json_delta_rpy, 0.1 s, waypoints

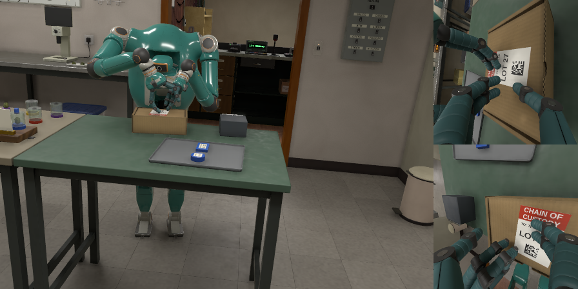R 526 25 944, 2 51 -86, 3 -86 -51, 82, tips 0 -48 145, 12 50 147, -12 53 148. L 475 28 927, 62 -38 -69, -73 4 -68, 20, tips 0 20 146, 12 -17 147, -12 -17 147. Base. Camera 2216 6 1334, -94 14 -32, 12 99 7

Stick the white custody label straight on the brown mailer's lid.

{"right": {"position": {"x": 17.2, "y": -34.0, "z": -9.6}, "rotation": {"roll": 0.9, "pitch": 0.1, "yaw": -3.1}, "grip": 0.62, "thumb": {"thumb_x": 0.0, "thumb_y": 0.1, "thumb_z": -0.8}, "index": {"index_x": 0.0, "index_y": -3.0, "index_z": 0.0}, "middle": {"middle_x": 0.0, "middle_y": -5.1, "middle_z": -1.5}}, "left": {"position": {"x": -9.0, "y": 70.7, "z": 34.0}, "rotation": {"roll": 0.1, "pitch": 0.1, "yaw": 0.1}, "grip": 0.22, "thumb": {"thumb_x": 0.0, "thumb_y": 4.2, "thumb_z": -0.4}, "index": {"index_x": 0.0, "index_y": -5.0, "index_z": 0.0}, "middle": {"middle_x": 0.0, "middle_y": -5.0, "middle_z": 0.0}}, "base": {"forward": -0.1, "left": -0.5, "turn_left": 0.0}}
